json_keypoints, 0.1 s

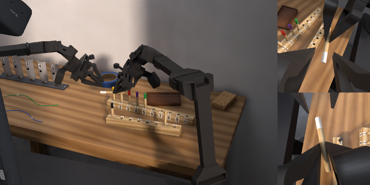R 371 -65 185, -6 57 -82, 97 24 9, 9. L 364 -5 214, 15 -68 -71, -97 -23 1, 30. Camera -858 -577 972, 81 28 -52, 31 -95 -3
{"right": {"points": [378.4, -133.6, 283.0, 356.8, -68.9, 183.2, 384.6, -61.9, 185.8]}, "left": {"points": [345.3, 77.1, 299.4, 339.4, -10.8, 214.2, 388.0, 0.8, 213.5]}}

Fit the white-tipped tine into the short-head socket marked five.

{"right": {"points": [378.4, -133.5, 283.0, 357.7, -68.6, 183.3, 383.6, -62.1, 185.7]}, "left": {"points": [345.2, 68.8, 284.9, 340.4, -19.6, 200.1, 389.0, -7.6, 199.6]}}
